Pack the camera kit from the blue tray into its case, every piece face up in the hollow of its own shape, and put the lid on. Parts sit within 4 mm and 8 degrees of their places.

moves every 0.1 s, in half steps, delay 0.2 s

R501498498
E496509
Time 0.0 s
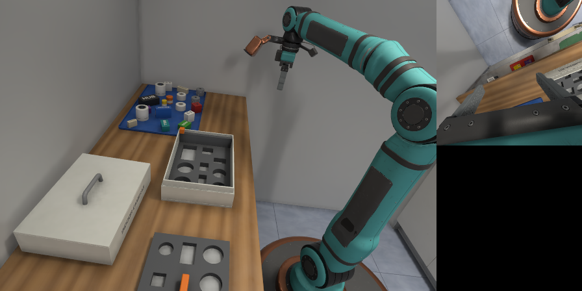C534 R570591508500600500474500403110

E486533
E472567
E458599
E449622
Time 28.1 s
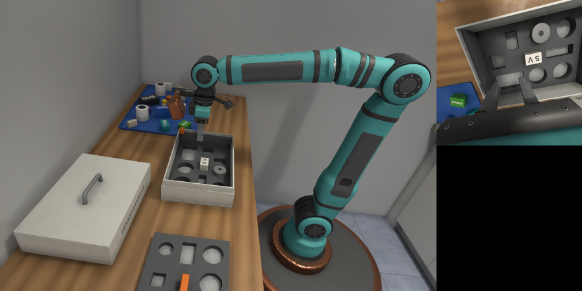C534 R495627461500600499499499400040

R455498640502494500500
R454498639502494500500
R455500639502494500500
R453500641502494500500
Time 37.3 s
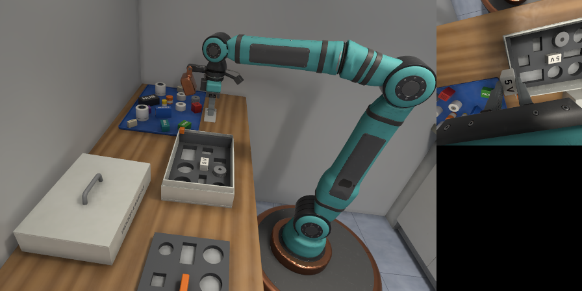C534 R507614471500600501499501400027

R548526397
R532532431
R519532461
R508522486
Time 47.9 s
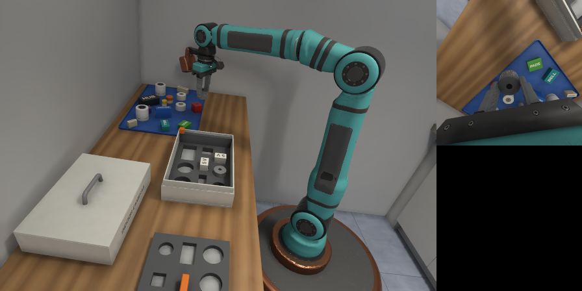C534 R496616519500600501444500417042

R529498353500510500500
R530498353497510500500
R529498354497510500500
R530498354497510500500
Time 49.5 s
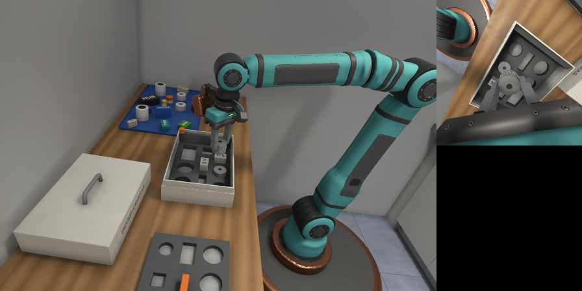C534 R514617423500600501427501431042

R508532459
R504522484
R500512494
hold
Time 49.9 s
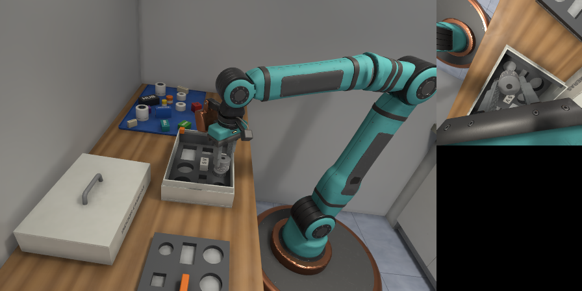C534 R516623414500600500427500432042

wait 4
R503498503
hold
hold
R501498501
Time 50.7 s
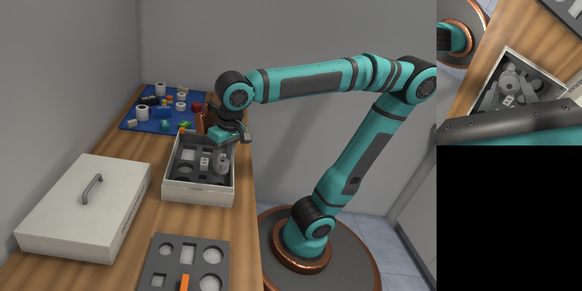C534 R516623414500600500427500432042

hold
hold
R503512500
R501530499
R500558500
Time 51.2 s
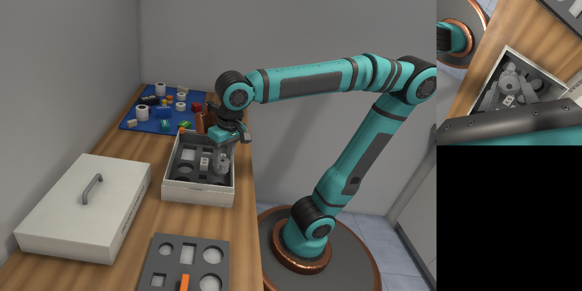C534 R516624414500600500427500432042

R500576500
R501580501
R503570500
R503556500
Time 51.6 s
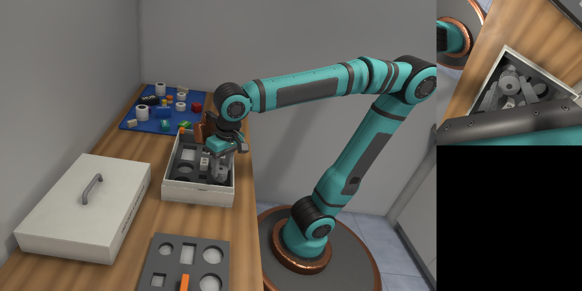C534 R515635414501600500427500432042

R503544500
R503536500
R501530501
R501518501
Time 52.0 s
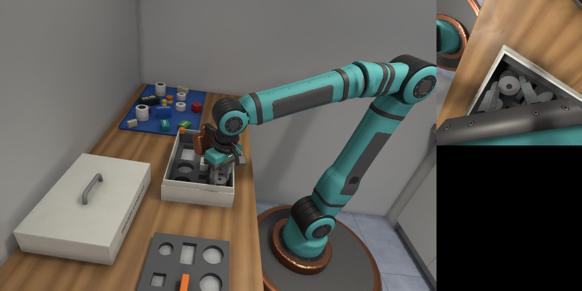C534 R516644414500600500427500432042

hold
R503502500
hold
hold
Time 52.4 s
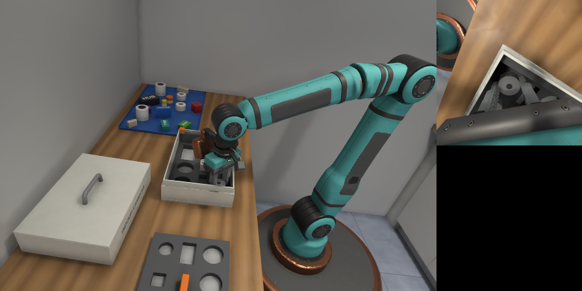C534 R516646414500600500427500432042

R501500499500500500510
R501500499500500500506
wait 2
R501490501
R501476501
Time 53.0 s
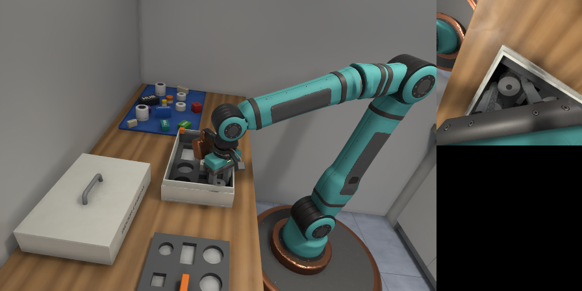C534 R516646414500600500427500432048

R501454501
R503428500
R500416506
R499420516
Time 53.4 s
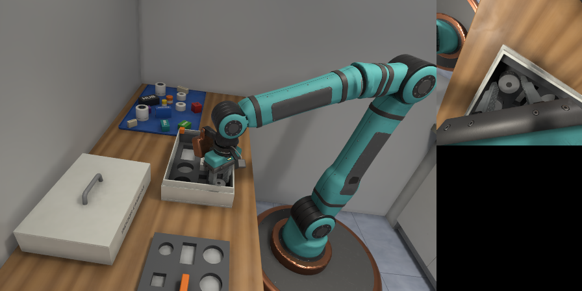C534 R515641414500600500427500432048

R493436543500502500500
R487452578
R480468610500504500500
R476480630
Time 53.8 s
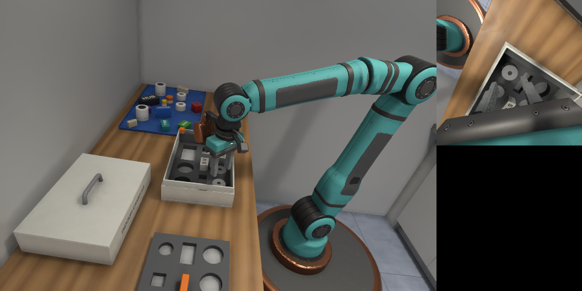C534 R515630418500600500426500432048

R476488640501504501500
R474494643503504500500
R474496646503506500500
R474498645
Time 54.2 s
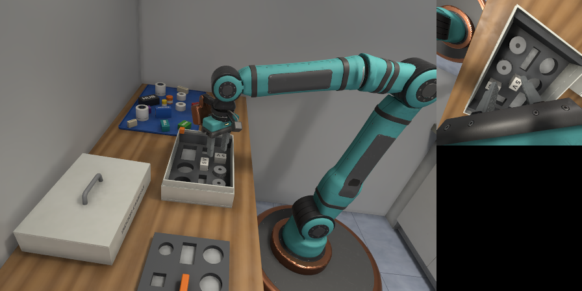C534 R511627438500600499425499434048

R474498644502506501500
R475500644
R474500646502504501500
R474500645503504500500
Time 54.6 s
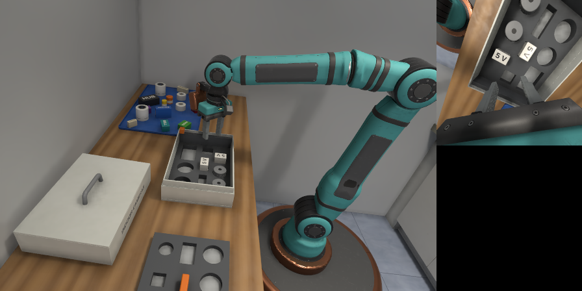C534 R506626462500600499423499436048

R473498643503506500500
R473498645
R474500645503504500500
R474500644503504500500
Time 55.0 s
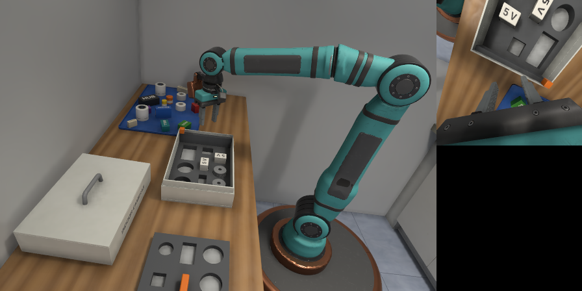C534 R501626485500600499421500438048

R473500643502506501500
R474500643
R472500644500504500500
R473500644501504498500
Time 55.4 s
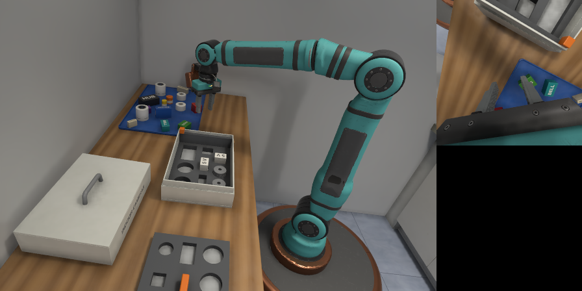C534 R497626509500600500420500440048

R472504643503506500500
R473510643
R475518632502504501500
R479530614
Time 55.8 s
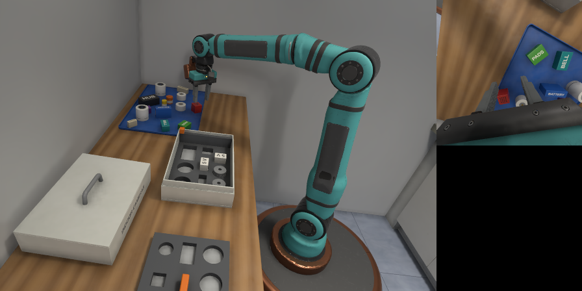C534 R492627533500600499418500443048

R484538584
R492538548
R496530519
hold
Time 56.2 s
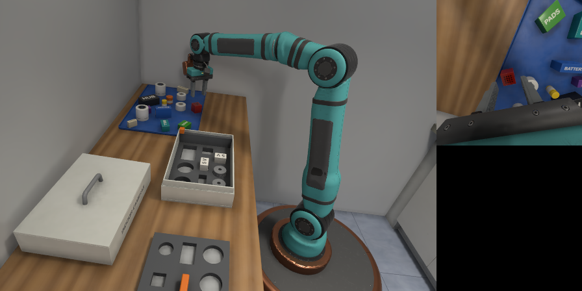C534 R488632551500600499417499444048

hold
hold
hold
hold
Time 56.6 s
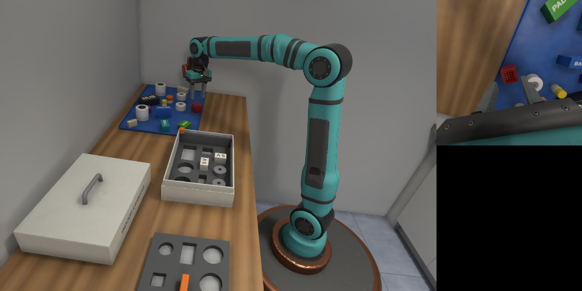C534 R488635553500600500417500444048

hold
hold
R501496496
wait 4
R501510498
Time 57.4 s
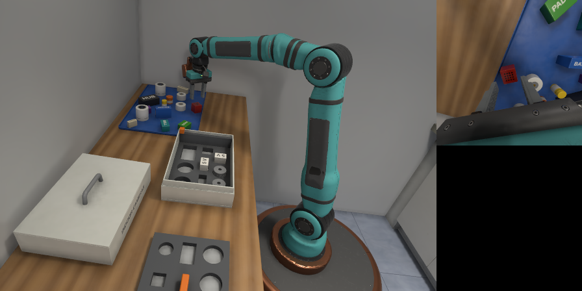C534 R488635552500600500417500444048

R502522497
R502532497
R502536497
R501534498
R501532498
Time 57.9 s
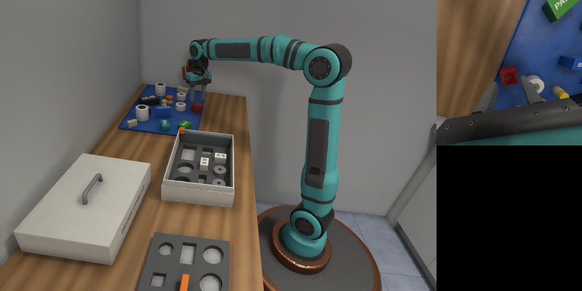C534 R488639552500600500417500444048

R501526498
R501522498
R501514498
hold
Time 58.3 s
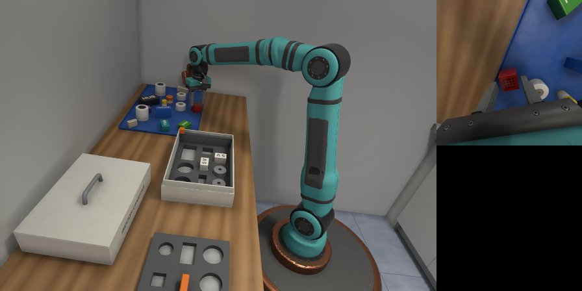C534 R488645552500600500417500444048

hold
hold
R501498498501500498484
hold
hold
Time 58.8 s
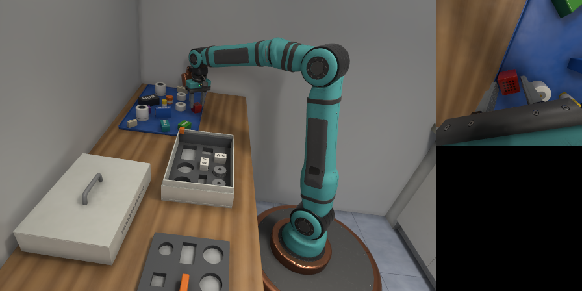C534 R488646552500600500417500444048

hold
hold
R502498497500500500494
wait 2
R501484498
R499468497
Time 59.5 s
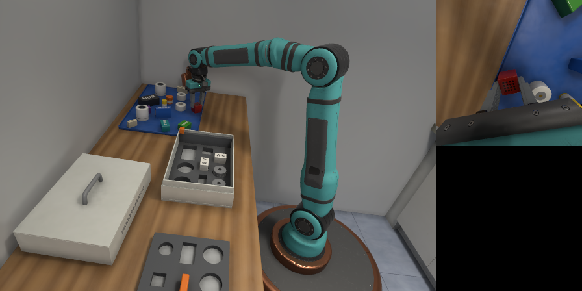C534 R488646552500600500417500444037

R501438496500502500500
R502414489500504500500
R506392473500510500500
R509382453500518500500
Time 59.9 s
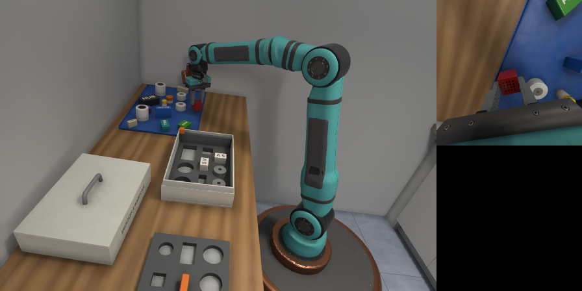C534 R488639552501600500417500444037

R515390426502524501500
R519406404500526500500
R523430385500526500500
R524452373500526500500
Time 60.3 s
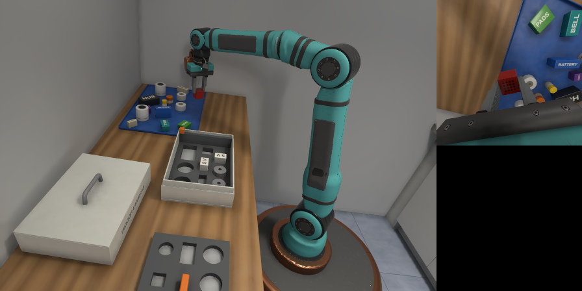C534 R490620540500600501410501456037

R527472367499526502500
R528484362499528502500
R527492361497528501500
R528496360498528499500
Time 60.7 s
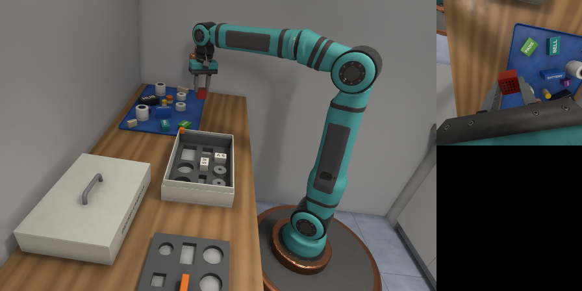C534 R494615521500600501405500469037

R527498360498526499500
R528498361500526500500
R528498363500526500500
R527500362498526500500
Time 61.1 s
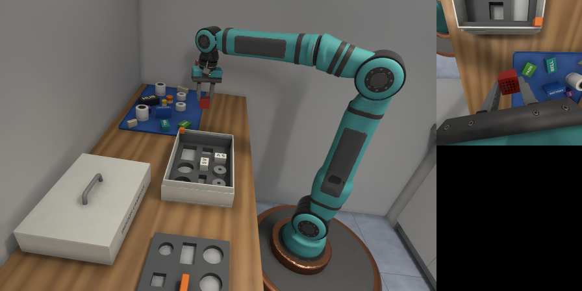C534 R498615498500600501401500484037

R527504362498526500500
R526510364498524500500
R524520379498518500500
R521528400498512500500
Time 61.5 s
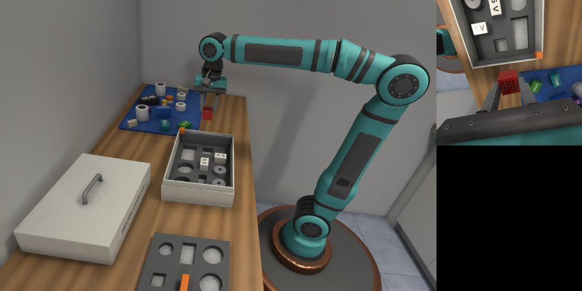C534 R502616475500600501400500499037

R513532436
R507532466
hold
R502510496
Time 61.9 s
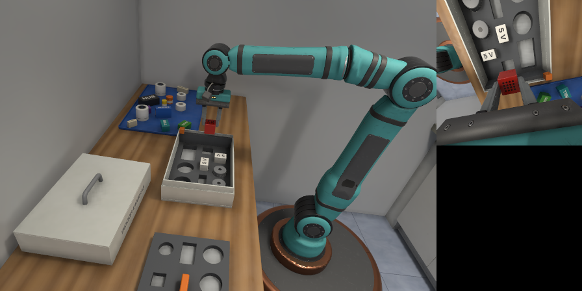C534 R505621462500600500400500504037

hold
hold
R502498500
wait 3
R502498502
hold
hold
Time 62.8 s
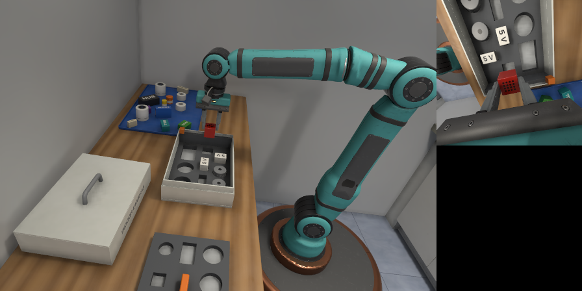C534 R505622462500600500400500504037

hold
R502514500
R502530500
R502558500
R502576500
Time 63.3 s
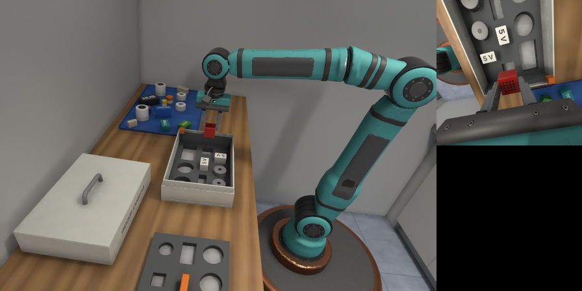C534 R505624462500600500400500504037

R502580500
R502572500
R502556500
R502544500
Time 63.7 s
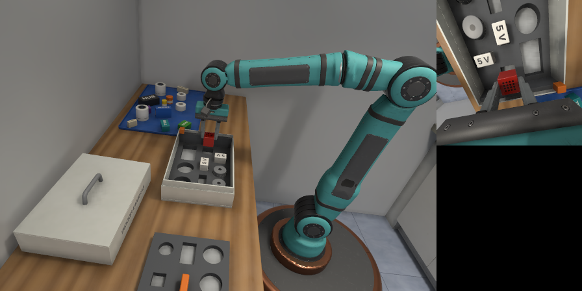C534 R505636462500600500400500504037

R502536500
R502530500
hold
R502508500
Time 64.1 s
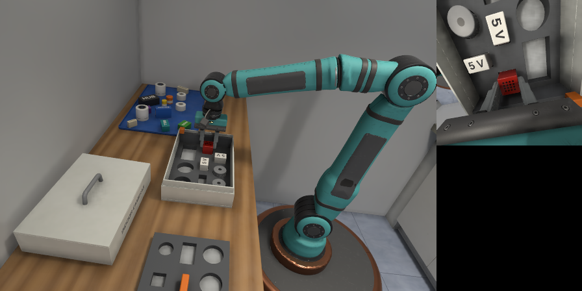C534 R505644462500600500400500504037

hold
hold
R502500500500500500510
R502500498500500500506
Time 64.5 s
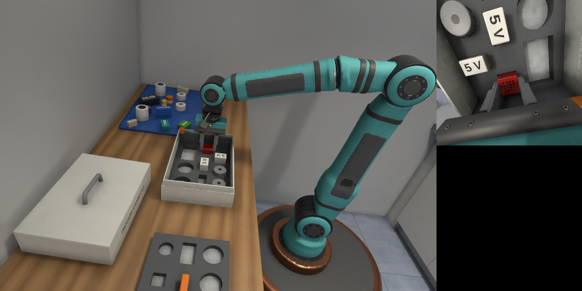C534 R505645462500600500400500504037

hold
hold
R502492500
R502478500
R500456504
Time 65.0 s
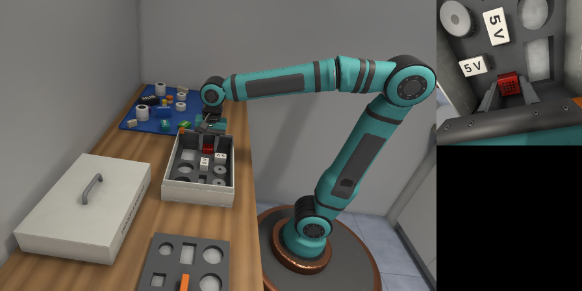C534 R505646462500600500400500504043

R498430508
R489414526500504500500
R474410551500508500500
R457422580500512500523
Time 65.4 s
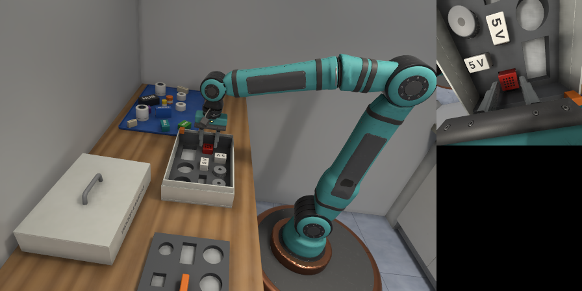C534 R505638463500600500400500504043

R446440603500514500500
R441460617500516500500
R439476622502516500500
R440488624502518500500
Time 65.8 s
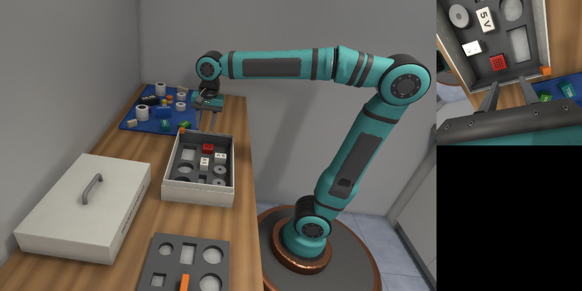C534 R498626476500600500401500511043

R439494624502518500500
R438498624500516502500
R437498624500516502500
R437498624502516502500
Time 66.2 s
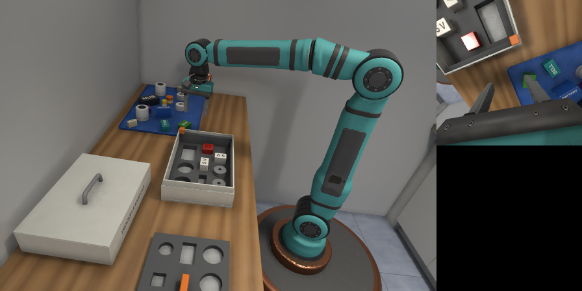C534 R486624499500600500402500522066

R438498624502516500500
R438498622502516499500
R436498623500516500500
R436498623501518502500
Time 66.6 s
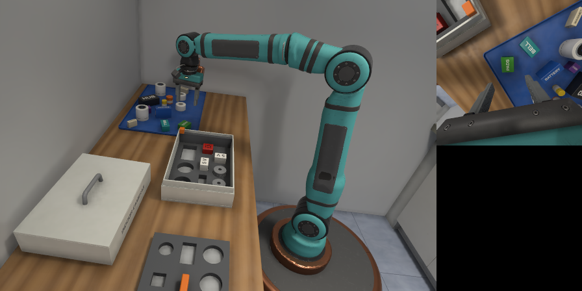C534 R476624517500600500404500529066

R438498623501518502500
R438498621503518501500
R437498622502516499500
R437498621502516499500
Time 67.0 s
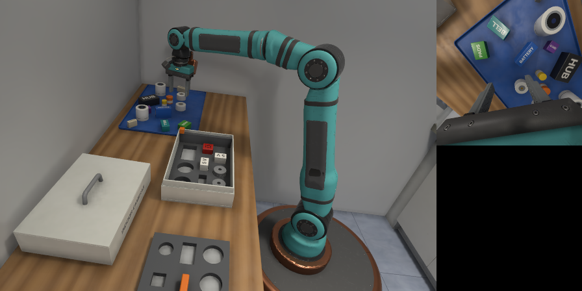C534 R466624538500600499408500539066

R438498623500516500500
R437498622501516502500
R437500623501516502500
R436504621503516501500
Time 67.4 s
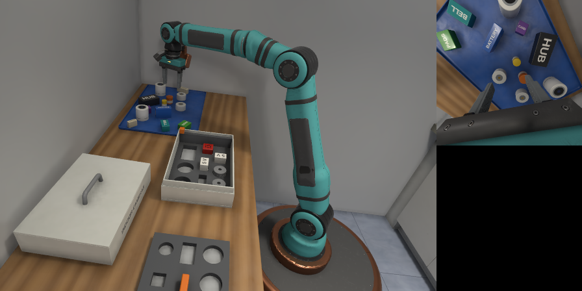C534 R455624558500600500412500547066

R435508620502516499500
R442514613500514500500
R448524597500510500500
R463530571
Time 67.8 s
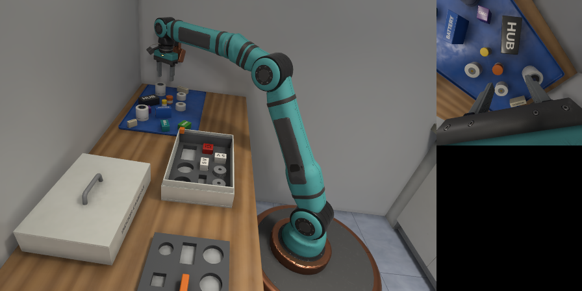C534 R444625579500600500416500555066

R480530541
R493524517
hold
hold
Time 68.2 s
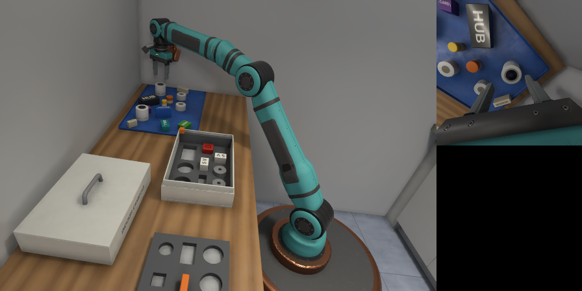C534 R438630591500600500418501558066

hold
hold
hold
hold
